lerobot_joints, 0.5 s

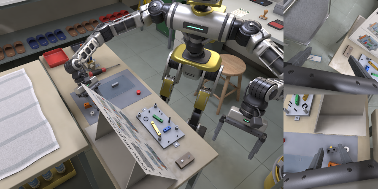R joints 56 53 -54 70 -77 79 -73, 521 -294 43, 9 58 -81, 99 -16 -1, 43. L joints 69 55 -52 97 -114 87 28, 551 299 181, 47 -5 -88, -11 -99 0, 110. Torso joints 365. Base. Camera 1008 202 803, -61 -33 -73, -47 88 0
{"right_j1.pos": 56.0, "right_j2.pos": 52.9, "right_j3.pos": -54.3, "right_j4.pos": 69.9, "right_j5.pos": -76.5, "right_j6.pos": 78.6, "right_j7.pos": -73.5, "right_grip.pos": 39, "left_j1.pos": 69.3, "left_j2.pos": 54.7, "left_j3.pos": -52.2, "left_j4.pos": 97.4, "left_j5.pos": -113.6, "left_j6.pos": 87.0, "left_j7.pos": 28.4, "left_grip.pos": 100, "t1.pos": 365.2, "forward.pos": 0.0, "left.pos": 0.0, "turn_left.pos": 0.0}

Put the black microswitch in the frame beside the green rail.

{"right_j1.pos": 54.1, "right_j2.pos": 51.7, "right_j3.pos": -54.7, "right_j4.pos": 67.7, "right_j5.pos": -76.8, "right_j6.pos": 76.9, "right_j7.pos": -76.3, "right_grip.pos": 39, "left_j1.pos": 69.2, "left_j2.pos": 54.7, "left_j3.pos": -52.2, "left_j4.pos": 97.4, "left_j5.pos": -113.6, "left_j6.pos": 87.0, "left_j7.pos": 28.4, "left_grip.pos": 100, "t1.pos": 365.2, "forward.pos": -0.1, "left.pos": 0.1, "turn_left.pos": 0.0}
